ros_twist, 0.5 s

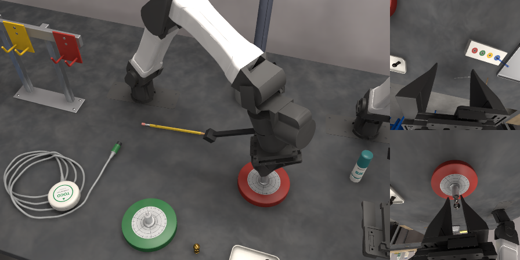R 285 54 70, -4 33 -94, -99 -11 1, 25. L 397 294 111, -3 -3 -100, 0 100 -3, 75. Camera 814 34 827, -62 -15 -77, -22 97 -2

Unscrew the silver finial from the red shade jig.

right_twist: {linear: {x: -0.016, y: 0.001, z: 0.002}, angular: {x: -0.01, y: -0.02, z: -2.22}}
right_gripper: {position: 0.024}
left_twist: {linear: {x: 0.000, y: 0.000, z: 0.000}, angular: {x: 0.00, y: 0.00, z: 0.00}}
left_gripper: {position: 0.075}
